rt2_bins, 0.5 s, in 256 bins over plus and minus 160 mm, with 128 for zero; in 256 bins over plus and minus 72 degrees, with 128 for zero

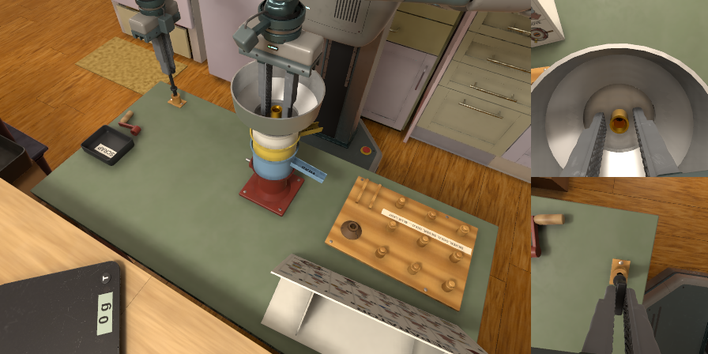R 411 -354 123, 0 0 -100, -100 0 0, 11. L 541 60 263, 0 0 -100, 2 -100 0, 34. Base. Camera 970 275 716, -51 -28 -82, -50 87 2

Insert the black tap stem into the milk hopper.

0 141 167 201 128 128 128 243 126 146 184 128 128 128 187 128 128 128
